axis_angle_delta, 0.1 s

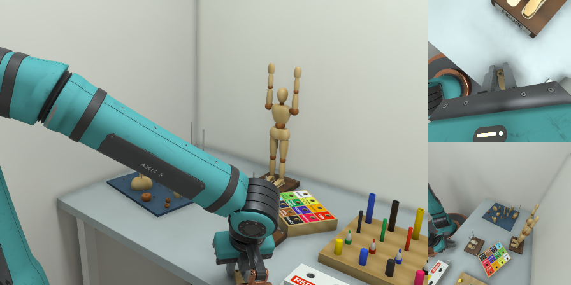R 407 -171 16, 27 36 -89, 80 -60 0, 17. Camera -200 -627 577, 71 61 -34, 66 -75 2

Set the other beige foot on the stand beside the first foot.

position: 0.0 0.0 0.7; rotation: -0.06 -1.00 -0.07 0.1; gripper: 0.0
